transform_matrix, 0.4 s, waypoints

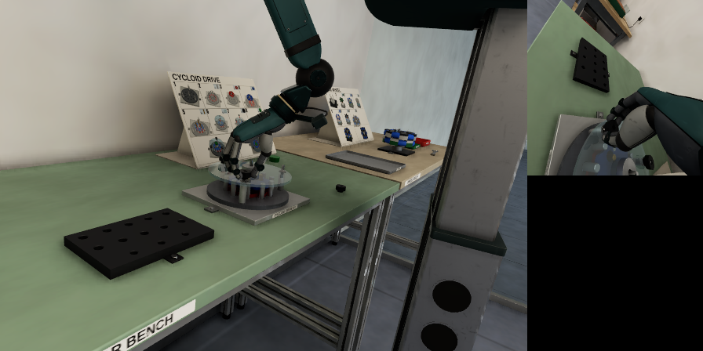R 329 142 92, 12 -13 -98, 77 64 0, 19, tips 15 29 124, 24 62 125, 6 65 125. Base. Camera 16 809 297, 36 -89 -27, -91 -41 12
matrix: -0.632 0.766 0.116 0.329 0.755 0.642 -0.131 0.142 -0.175 0.005 -0.985 0.092; gripper: 0.019; thumb: 0.015 0.029 0.124; index: 0.024 0.062 0.125; middle: 0.006 0.065 0.125
base: 0.000 0.000 0.000

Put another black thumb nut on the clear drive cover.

matrix: -0.638 0.761 0.113 0.330 0.751 0.648 -0.129 0.142 -0.171 0.003 -0.985 0.092; gripper: 0.028; thumb: 0.015 0.026 0.124; index: 0.024 0.066 0.125; middle: 0.006 0.069 0.124
